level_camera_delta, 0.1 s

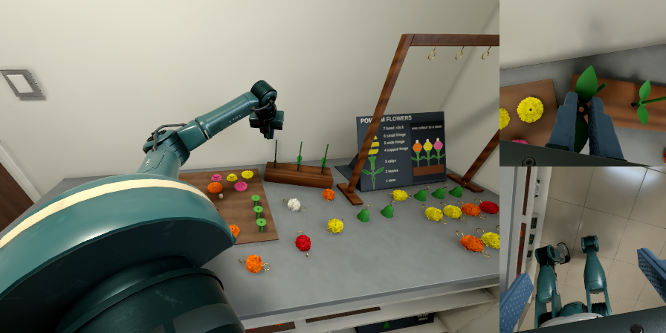R 380 122 -5, 0 100 0, 58 0 -82, 110. L 74 284 674, 17 82 55, 96 -1 -27, 13. Base. Head 55 32. Camera 497, 0 54 84, 100 0 0

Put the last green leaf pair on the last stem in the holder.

R500500500 L505501504500500500496 B500500500
